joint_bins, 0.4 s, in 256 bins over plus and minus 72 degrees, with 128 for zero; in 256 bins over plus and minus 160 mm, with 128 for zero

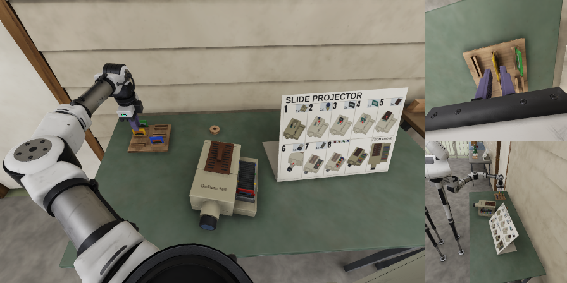R joints -40 92 95 64 -94 -86 81, 884 91 77, 1 1 -100, 97 -26 1, 17. Torso joints 628. Base. Camera 245 -24 618, 64 -20 -74, -30 -95 0

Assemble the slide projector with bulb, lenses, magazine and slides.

128 126 129 128 130 130 128 39 128 128 128 128
